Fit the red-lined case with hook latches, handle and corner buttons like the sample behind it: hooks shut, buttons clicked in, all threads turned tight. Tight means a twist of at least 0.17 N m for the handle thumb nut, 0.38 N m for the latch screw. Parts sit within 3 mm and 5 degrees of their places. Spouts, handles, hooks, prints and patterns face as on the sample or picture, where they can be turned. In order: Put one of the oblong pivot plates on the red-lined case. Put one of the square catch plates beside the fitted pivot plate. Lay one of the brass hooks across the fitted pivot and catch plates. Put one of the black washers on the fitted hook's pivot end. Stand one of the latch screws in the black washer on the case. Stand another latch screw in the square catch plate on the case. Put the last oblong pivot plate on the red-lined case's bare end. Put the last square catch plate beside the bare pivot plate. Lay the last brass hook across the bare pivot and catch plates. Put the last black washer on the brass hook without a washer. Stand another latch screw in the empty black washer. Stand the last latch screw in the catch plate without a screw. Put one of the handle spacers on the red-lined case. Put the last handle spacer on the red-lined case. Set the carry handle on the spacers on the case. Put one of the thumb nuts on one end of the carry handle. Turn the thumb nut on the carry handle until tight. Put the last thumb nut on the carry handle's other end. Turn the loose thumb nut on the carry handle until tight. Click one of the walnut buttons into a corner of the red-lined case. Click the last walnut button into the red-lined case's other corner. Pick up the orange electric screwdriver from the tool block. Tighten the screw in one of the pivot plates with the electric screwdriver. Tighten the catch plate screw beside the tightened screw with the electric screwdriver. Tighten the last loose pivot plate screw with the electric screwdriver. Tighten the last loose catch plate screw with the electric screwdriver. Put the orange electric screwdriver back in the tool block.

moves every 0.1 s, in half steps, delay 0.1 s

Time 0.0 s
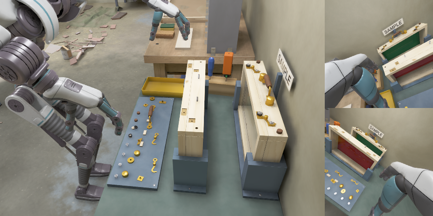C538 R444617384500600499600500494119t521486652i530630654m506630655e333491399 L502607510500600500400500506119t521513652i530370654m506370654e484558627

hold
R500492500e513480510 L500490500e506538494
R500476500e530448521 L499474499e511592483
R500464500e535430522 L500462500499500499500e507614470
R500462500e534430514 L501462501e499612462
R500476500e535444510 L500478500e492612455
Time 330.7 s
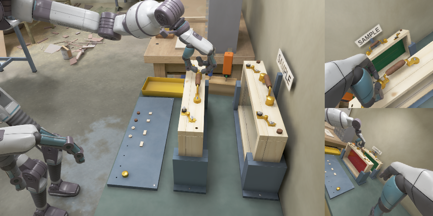C538 R429608340528596510590470532119t521486652i530630654m506630655e281555321 L529628468499600498400499505002t524458633i526424635m508446593e432610550

L497500497504388499500
L496502496504410499500
L496512496506452500500
L500514500506506500500
L501514501503564500500t501501501e497514568
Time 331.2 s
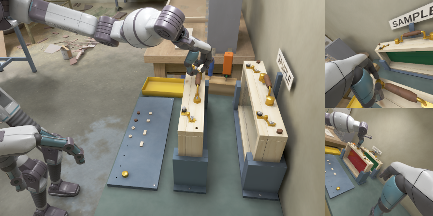C538 R429609340528595510590470532119t521486652i530630654m506630655e281555321 L529628467501600499419500441003t524458633i526424635m508446593e433607534

L503514503501600501500i500501501e493518605
L503514503500612503500e492516606
L504514501500610503500i500501501
L503514500499604501500
L503512500497598503500i500501501
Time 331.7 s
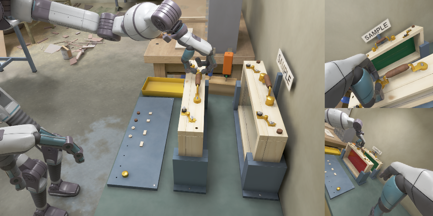C538 R429608340528595510590470532119t521486652i530630654m506630655e281555321 L529628467500600501402500522003t524459633i527424635m508446593e432609556

L504514499497594503500e504480527
L504514499499592501500t500499501e514450523
L504508499499572501500e517444514
L506500500499536501500e510466504
L504496501499492501500i500500501e499500504
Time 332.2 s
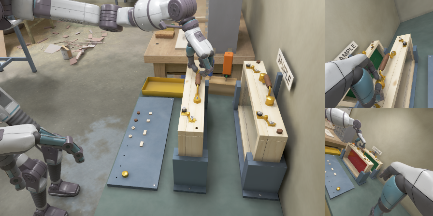C538 R429609340528596510590470532119t521486652i530630654m506630655e281555321 L530628467500600501444499583004t525460634i527425636m508446593e435599561

L501496501497450500500e493516513
L499500501499426499500
L496500501501416499500t500499500i500500499
L496500499501412499500
L497500497501408499500
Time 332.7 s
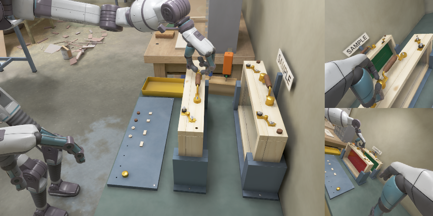C538 R429608340528595510590470532119t521486652i530630654m506630655e281555321 L529628468499600499405500533002t524458634i527425635m508446593e434603561

L499502499501400499500t500500499
L499500499503392500500e512488415
L497500497504388499500
L496502496504406499500
L496510496506448500500
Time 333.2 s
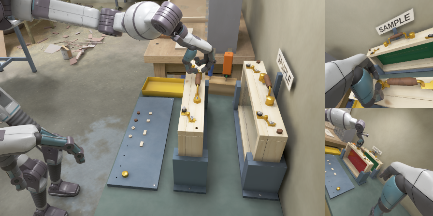C538 R429608340528596510590470532119t521486652i530630654m506630655e281555321 L529628467500600498414499449002t524458633i527425635m508446593e436602540

L499514499506500500500
L500514503503558500500
L503514503501598501500i500500501
L503514503500612503500t500500501
L504514501500610503500
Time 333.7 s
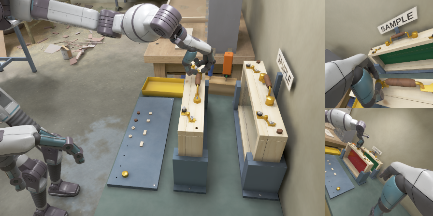C538 R429608340528595510590470532119t521486652i530630654m506630655e281555321 L529628467501600500402501481003t524459632i527425634m508446593e434604552

L504512501500602503500
L503512500499596501500e494498545
L504514499499590501500i499500502e497492525
L504514499499584501500t500499501e504478510
L506512500497576503500e511468500
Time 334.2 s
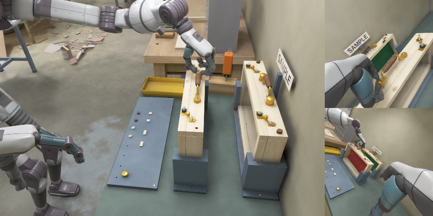C538 R429608340528595510590470532119t521486652i530630654m506630655e281555321 L529628467500600501423500564003t524460633i527425635m508446593e434601562

L506504500499548501500e509476497
L506498500499514501500
L503498500499472501500i499499501e494510506
L500498503500438500500t499498500
L496500501501422499500i500500499
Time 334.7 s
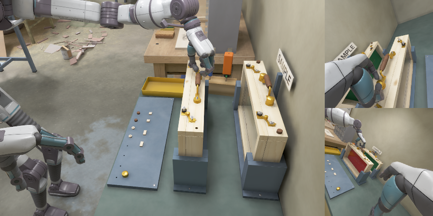C538 R430608340528596510590470532119t521486652i530630654m506630655e281555321 L530628467499600500431500573003t524459634i526425637m508446593e434600563

L496500499501416499500
L497500500501412499500t500500499
L499500499501404499500
L497502497501396499500
L497500497504390499500e512488404
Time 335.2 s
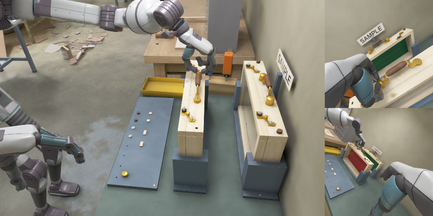C538 R429608340528596510590470532119t521486652i530630654m506630655e281555321 L529628468499600499400499499002t524458633i526425636m508446593e435602554

L497500497504390499500t501501500
L496504496504422499500
L497512497506466500500
L499516501504524501500
L500514503501578501500
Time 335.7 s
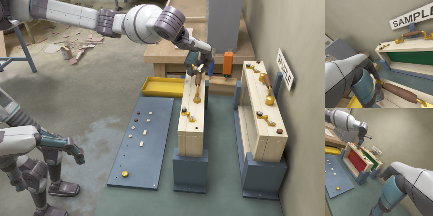C538 R429609340528595510590470532119t521486652i530630654m506630655e281555321 L529628467501600499421500439003t524459633i526424635m508446593e436600540

L503514503501606501500
L503514503500614503500t499499501
L504512501500608503500
L503512500499598501500e491502559
L504514501499592501500e495496538
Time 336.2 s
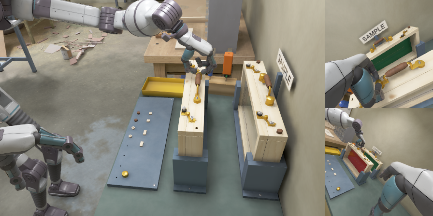C538 R429608340528595510590470532119t521486652i530630654m506630655e281555321 L529628467500600501406500535004t524460633i527425635m508446593e434603561

L506512500499586501500i500500501e498494516
L506512500497584503500
L506508500497568503500t499498501
L506500500499536501500
L504496499500496500500i500500501e497508497
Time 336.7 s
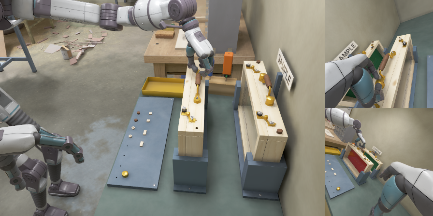C538 R429608340528595510590470532119t521486652i530630654m506630655e281555321 L530628467500600500443500582004t524460634i527425635m508446593e435600560

L500498500500454500500e490528504
L499500501500428500500
L497500500500416497500t501499499i500500499
L497500500500410497500
L497500500501404499500t501501499
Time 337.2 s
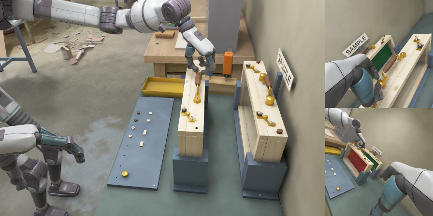C538 R429608340528595510590470532119t521486652i530630654m506630655e281555321 L530628467500600499406500534002t523457633i527425635m508446593e433606560

L499500499503396500500
L496500496503392500500
L496500496504388499500e509480393
L496502496504404499500
L497508497504448499500
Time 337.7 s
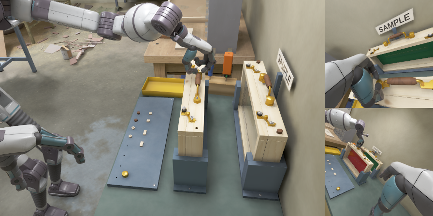C538 R429608340528596510590470532119t521486652i530630654m506630655e281555321 L529628467500600498418499443003t524459633i527424635m508446593e435604538

L499516501506502500500e494514491
L501514501504558501500e491526554
L503512503501596501500e492526595
L503512503500612503500t500500501i500501502e491518605
L504512501500612503500e491510590
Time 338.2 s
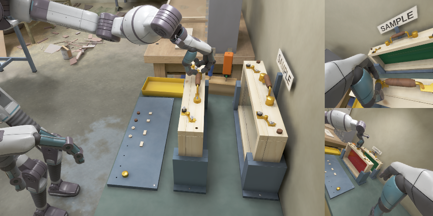C538 R429608340528595510590470532119t521486652i530630654m506630655e281555321 L529629467500600501400500491003t524459633i527425634m508446593e433607550

L504512501499604501500e492504569
L503514500499598501500e494500545
L503514500499592501500t499498501e498494524
L504514499497588503500i499499502
L504512499497576503500
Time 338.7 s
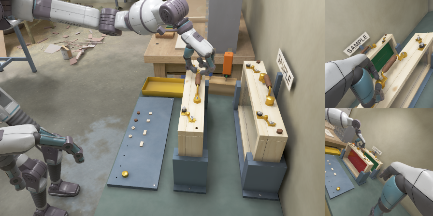C538 R429608340528595510590470532119t521486652i530630654m506630655e281555321 L529628467501600501424500565003t524460633i527425635m508446593e433605560

L504512499499544501500
L504514499
hold
Lt499497500i499498501
L503512500500502500500
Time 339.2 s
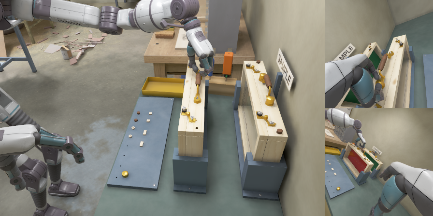C538 R429608340528595510590470532119t521486652i530630654m506630655e281555321 L530628467500600500444500583003t524460634i527425636m508446593e434604558

L504504499
L504498499500490500500
L503498500500458500500t500497499e493516507
L499500501500430500500t500498499i500501499
L496500501500416500500
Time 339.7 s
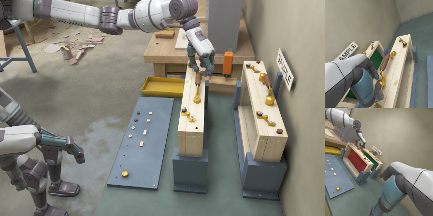C538 R430608340528596510590470532119t521486652i530630654m506630655e281555321 L530628467500600500428500570002t523458634i526424637m508446593e433606560

L496498499501410499500t501500499
L497500497501406499500t501501500
L497502497501398499500t500502500
L499500499503390500500
L497498497504388499500t500501500e512478395
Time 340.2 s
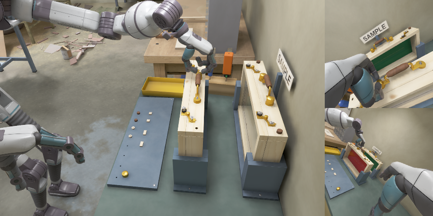C538 R429608340528596510590470532119t521486652i530630654m506630655e281555321 L529628468499600498402499478002t524458633i526425636m508446593e433608547

L496500496504402499500
L497510497506444500500
L499514499506494500500
L500514503503548500500
L500514503501586501500
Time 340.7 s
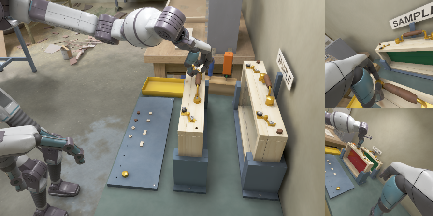C538 R429608340528595510590470532119t521486652i530630654m506630655e281555321 L529629467501600500414501450003t524459633i527424635m508446593e434607538

L503512503500606503500
L504512501500612503500
L503512500500606503500t499500501
L503512500499600501500
L504512499499594501500t499499501
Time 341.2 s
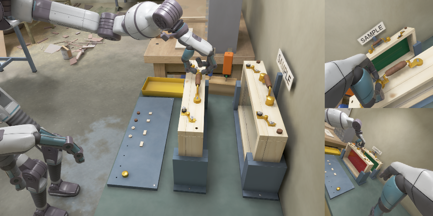C538 R429608340528595510590470532119t521486652i530630654m506630655e281555321 L529628467500600501409500540004t525460633i526424635m508446593e432609557

L504514499499590501500
L504512499497584503500e511462506
L506504500497554503500t498498501i500501501e511460506
L508496503499514501500
L503496500499470501500i500501500e494514506
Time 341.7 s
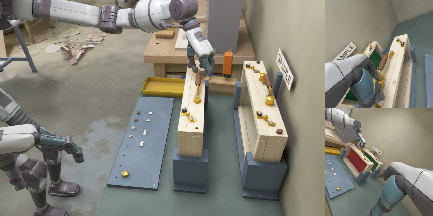C538 R429608340528595510590470532119t521486652i530630654m506630655e281555321 L530628467500600501443499582004t524460634i526425636m508446593e434602559

L501498501499436499500t499498500
L496500501499420499500
L494500500500412500500t501500499
L497500500501408499500
L497500497503400497500
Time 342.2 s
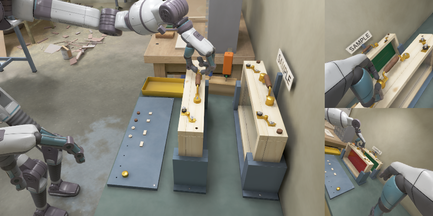C538 R429608340528596510590470532119t521486652i530630654m506630655e281555321 L529628468499600499403499524002t523458633i527425636m508446593e433607558

L497502497501392499500e509492424
L497498497503390500500
L497500497506394500500i500499500
L496508496506430500500
L497516497504478499500
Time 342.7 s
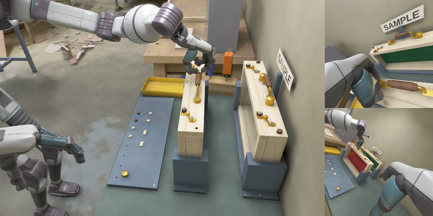C538 R429608340528596510590470532119t521486652i530630654m506630655e281555321 L529628467500600498419499442002t524458633i526425636m508446593e434605535

L500514503503536500500
L501514504501584501500i500500501
L503514503501608501500t500500501i500501501
L504514501500614503500t500500501
L504514499500608503500
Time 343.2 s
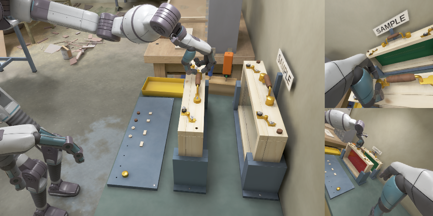C538 R429608340528595510590470532119t521486652i530630654m506630655e281555321 L529629468500600501400500503003t525459633i526424635m508446593e433608553

L503514497499600501500
L503514497499594501500
L504512499497590503500i500502500
L507512499497584503500
L507512499496558501500t498498501i501504498
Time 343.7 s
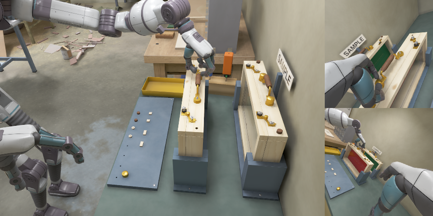C538 R429608340528595510590470532119t521486652i530630654m506630655e281555321 L529629467500600501430499572005t525460633i526422637m508446593e433606558

L504510499497526500500i501504498
Lt498497501i501504498
hold
Lt497499501i500502498
L506504500t497503501i499498498
L506494500500498500500t497507502i499494498
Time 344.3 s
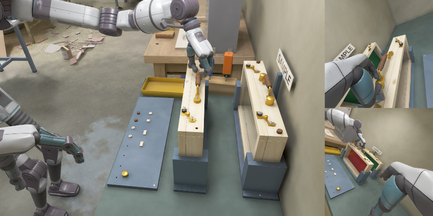C538 R429608340528595510590470532119t521486652i530630654m506630655e281555321 L530628467500600500444500583006t523462634i526423635m508446593e433605557

L504490501500472500500t498508501i499493499e496514499
L500492500500438500500t501505500i499495501e490528501
L496498501500418500500t502501499e490528501
L496498501501410499500
L497498500501404499500
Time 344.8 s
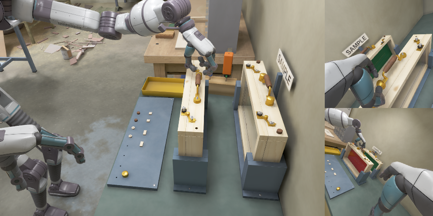C538 R429608340528595510590470532119t521486652i530630654m506630655e281555321 L530627468499600500409499541015t524467634i525416635m508446593e432610556

L496502499501400499500
L496502499501398499500e508492431
L497502497504398499500e512474421
L499498499504408499500
L496500499504444499500
